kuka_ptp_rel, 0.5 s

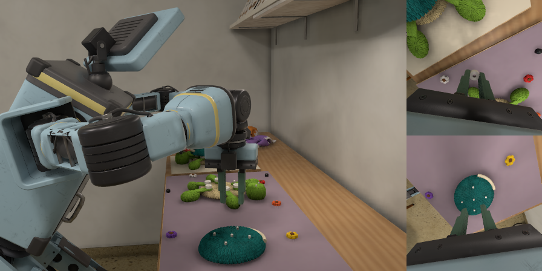R joints 134 62 -92 113 -82 96 -21, 471 -310 138, 0 0 -100, 95 -30 0, 30. L joints 126 51 -93 106 92 -89 -75, 511 258 75, 0 -1 -100, 76 -65 0, 20. Torso joints 322. Base. Camera 352 -1102 440, 7 98 -19, 100 -8 -3

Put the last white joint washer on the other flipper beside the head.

R: PTP_REL {A1 -0.33, A2 -0.02, A3 -0.20, A4 0.07, A5 -0.23, A6 -0.29, A7 0.04}
L: PTP_REL {A1 1.26, A2 -18.58, A3 0.48, A4 -8.16, A5 2.26, A6 -0.46, A7 28.60}
L: GRIP(0.4)
SET_torso({t1 2.7})
